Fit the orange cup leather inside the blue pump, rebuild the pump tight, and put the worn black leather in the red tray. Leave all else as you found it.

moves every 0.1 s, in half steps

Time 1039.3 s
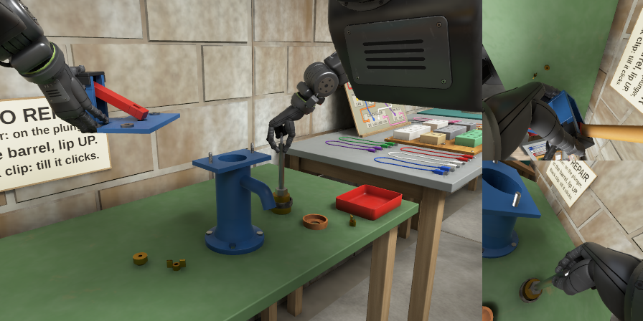C516 R525562485502600499404502527007t516530603i519548604m505551605r491536547l482535543e611480473 L430519415514507599491401508081t513510603i519405602m504406605r490404600l476418589e448478304

R499494507502424504500
R501494502502420504500t497517493e508568494
R506496498499402503500
R506496498499382503500
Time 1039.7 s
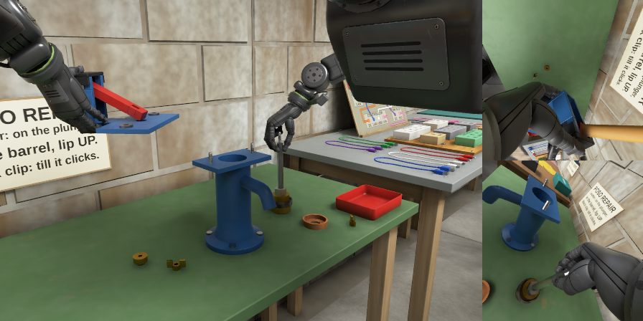C516 R524562486502600501402502480007t516530604i519548604m506551605r491536547l482535543e611486472 L430519415514507599491401508081t513510603i519405602m504406605r490404600l476418589e448478304

R503496497499366503500
R502496495497370503500e391532488
R501496493497408503500
Rt497512496i499497499m499493497
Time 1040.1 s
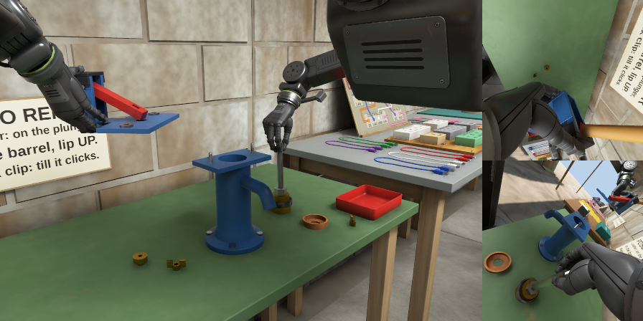C516 R524561486500600500439500421007t516530603i519548604m506551605r491536547l482535543e598493471 L430519415514507599491401508081t513510603i519405602m504406605r490404600l476418589e448478304

Rt499503499i500499500m500498499
Rt500499500i500501500m500501500
R506496498502500499500t500499500i500501500m501501500
R504498498502512499500t500498500i500502500m500502500 Lr500522505
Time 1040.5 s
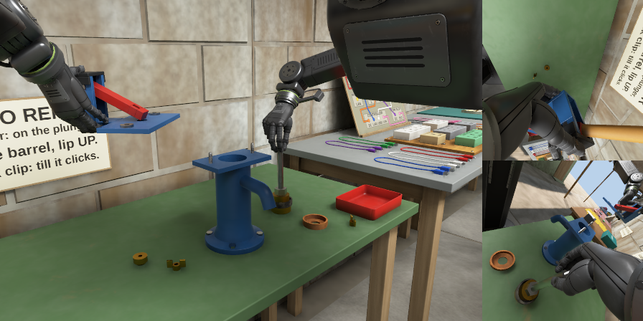C516 R525561485500600500444500417011t516528604i519549604m506552605r491536547l482535543e596493471 L430519415514507599491401508081t513510603i519405602m504406605r490404600l476418589e448477304

R504498498500552500500t499498500i500503500m500502500
R506498500500596500500t499498500m500503500e579482508
R508498499500624500500m500502500
R508496499501630502500t499500499e567438509
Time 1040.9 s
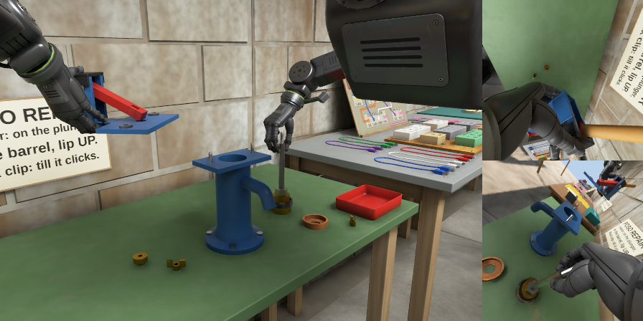C516 R524562486501600501420502441017t516524604i519552604m506555605r491536547l482535543e607491472 L430520415514507599490401508081t513510603i519405602m504406605r491404600l476418589e448477304

R505496496500612504500i500499500e534422508
R502494495498590505500
R504494494498574505500t500501500e484430504
R506496493496570502500e496472502 Le497498503
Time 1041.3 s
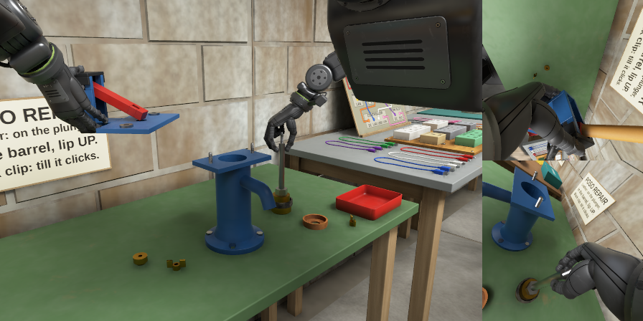C516 R525562486501600501400501505017t515524603i519551604m506555605r491536547l482535543e610477473 L430519415514507599491401508081t513510603i519405602m504406605r491404600l476418589e448478304

R505498491498584501500e520532496 Le497498503
R506498498500606500500i500501500e524570495
R504496505503628503500t499498501i500503501r500500503l500500501
R504492509506638504500t497498501r500498507l501498505e468560496
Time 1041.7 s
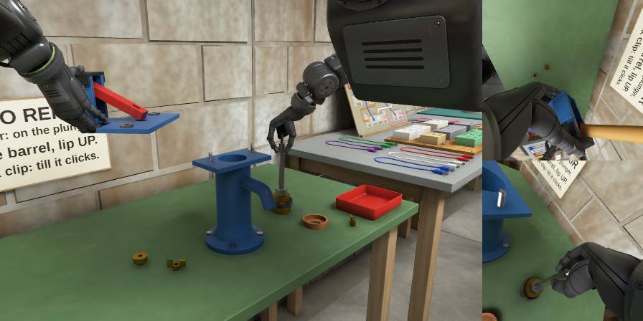C516 R525562485503600498418503558017t515525604i519552604m506556605r491536548l482535543e613485472 L430519415514507599491401508081t513510603i519405602m504406605r491404600l476418589e448478304

R502494506504610505500t497502501i500498501r500498508l501498507e458538498
R503494501503564503500t498504500 Lr499522505
R504498498t499505500i500495500
Rt500502500i500499500
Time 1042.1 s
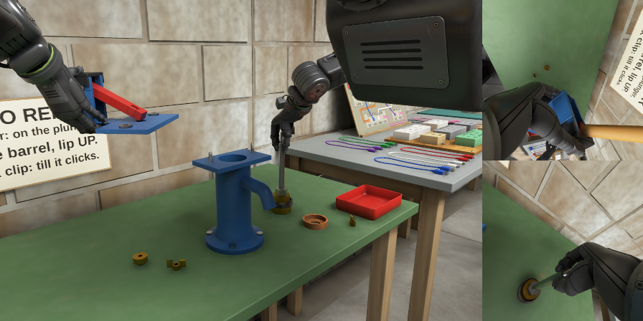C516 R525561486500600500454500589014t512527605i520551606m506556605r492534555l482533550e608489472 L430520415514507599490401508081t513510603i519405602m504406605r491404600l476418589e448478304

Rt501507498i500497499m499497499r500500499
R504498500500498500500t501511496i499495498m499494498r500500497l500500498
R504498500500466500500t501509497i499496498m500496499
R504498498500420500500i499494498m500497499l501500498
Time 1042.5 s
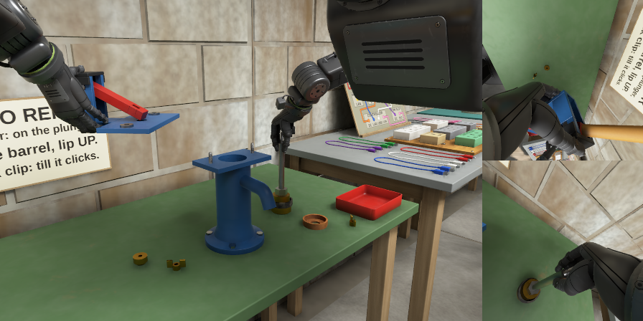C516 R525561486501600500451501587010t513529604i520551605m505552604r492534553l482533548e608489472 L430519415514507599491401508081t513510603i519405602m504406605r491404600l476418589e448478304

R506498498500388500500t501510497i499493498r500500498l501500498e542460502
R507498497501376502500t500512496m500497499r500500498
R506498498499384503500t500514495i499493497m500495498r500500498l500500498
R503496503500402504500t500515495i499491497m500493498r500500498l500500498
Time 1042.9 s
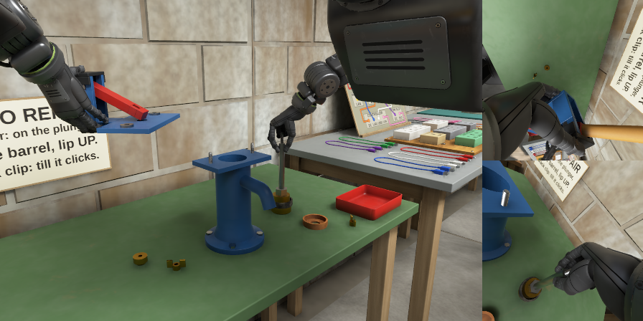C516 R526562485502600499407502538008t513531604i520549605m505553604r492534551l483533546e613481473 L430519415514507599491401508081t513510603i519405602m504406605r491404600l476418589e448478304

R500494506502418504500t500516494i498490497m500492497r500500498
R500494506503426503500i498491497m500491497r500500498l500501498
R503496503501416502500t501517493r500501498
R504496500499394503500
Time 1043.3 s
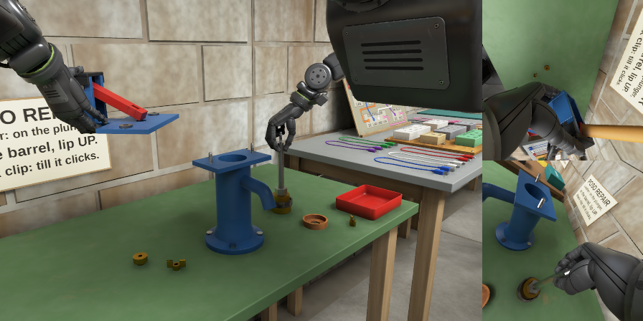C516 R525561486502600501400502491007t513530604i520548605m505552604r492534549l482534544e611482473 L430519415514507599490401508081t513510603i519405602m504406605r491404600l476418589e448478304

R506496498497374503500e445574492
R503496497497362503500
R502496495497380503500t500517493m500492496r500501499l500501499
R501496493497422503500
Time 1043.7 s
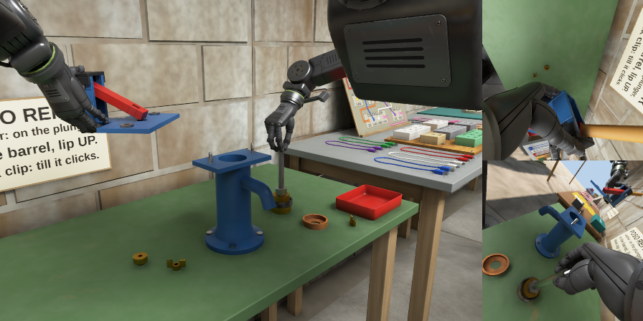C516 R525561486501600501432501426007t514531604i520548605m505552604r492535548l482534543e600492471 L430519415514507599491401508081t513510603i519405602m504406605r490404600l476418589e448478304

Rt499509497i499495498m500495498
R505496496500490500500t500501500i500499500m500499500r500499501l500499501
Rt500499500i500501500m500501500
Rt500499500i500502500m500502500 Lr500522505
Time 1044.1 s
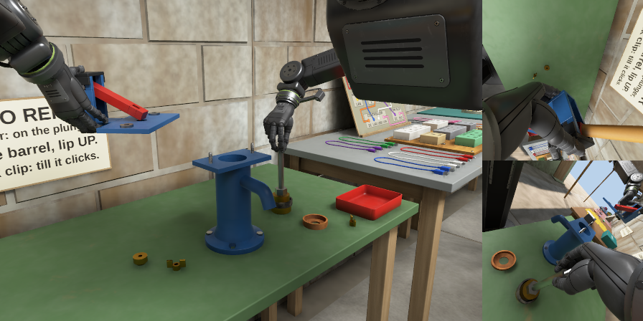C516 R525561486500600500444500417010t514529604i520549605m505553605r492535548l482534543e596493471 L430519415514507599491401508081t513510603i519405602m504406605r490404600l476418589e448478304

R504498498500522500500t500499500i500502500m500502500e514492503
R504498498502566499500t500498500i500503500m500503500
R506498500502606499500t499497499i500503500
R508498499500628500500m500500499e587456507
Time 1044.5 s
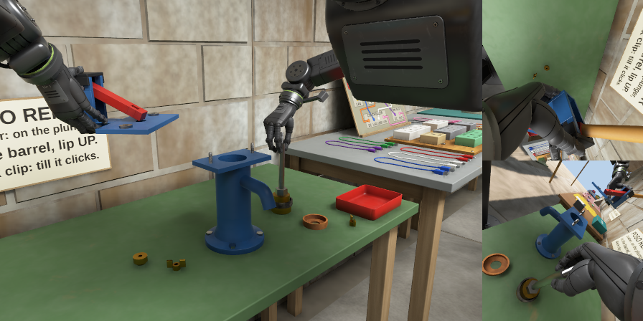C516 R525561486502600501422502437016t514526604i520553605m505556605r492535548l482534544e604491472 L430520415514507599490401508081t513510603i519405602m504406605r491404600l476418589e448478304

R507496497500626504500m500499500e555436508
R504496494500606504500t500499500i500502500r500500502l500500501e522424506
R502494495500586504500
R501496493497572503500e488448503
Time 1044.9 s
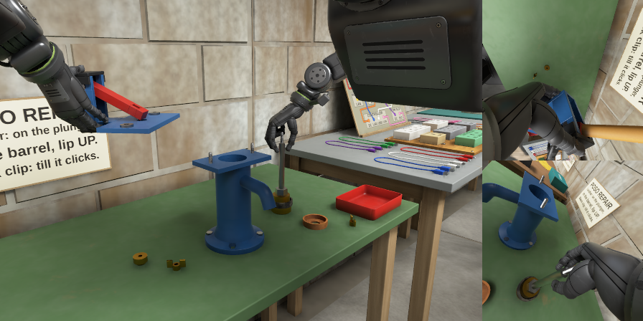C516 R525562486502600501400502498018t514524604i520555605m505555605r492534550l482534544e610479473 L430519415514507599491401508081t513510603i519405602m504406605r491404600l476418589e448478304

R503498492497572503500t499499501m500501501r500499502l500500501e506496500 Le498498505
R505498491498590501500t499499501r500498503
R504496500501614502500i500501500l501499504
R502494506503632503500t500499500r500500502l501499504
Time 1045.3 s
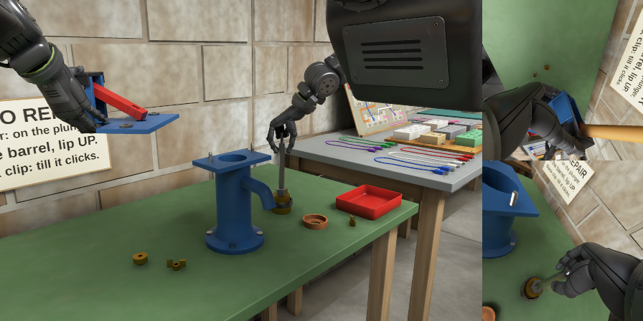C516 R526562485503600498412503546020t513523605i520555605m505556606r492533553l482533546e613482473 L430519415514507599491401508081t513510603i519405602m504406605r491404600l476418589e448478304

R500492506506632504500t500503500i500497500r500501503l501499504 Lr499522505
R502494504506596504500t500505500i500495500l500500502
R503496501503552503500t500505500i499495500
Rt500505500i499495500
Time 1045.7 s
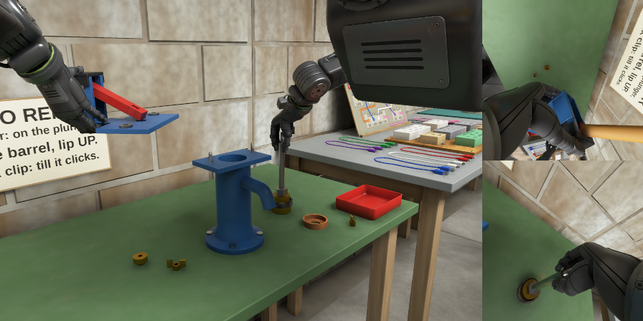C516 R525561486500600500453500588015t513526605i520552605m505556606r492534555l482533550e608490472 L429520415514507599490401508081t513510603i519405602m504406605r491404600l476418589e448478304

Rt500502499i500499499m500498499
Rt501509497i499497499m500495498r500500499l500500499
Rt502516494i499493497m500492497r500500497l500500498
Rt502519492i498490496m500491496l501500498
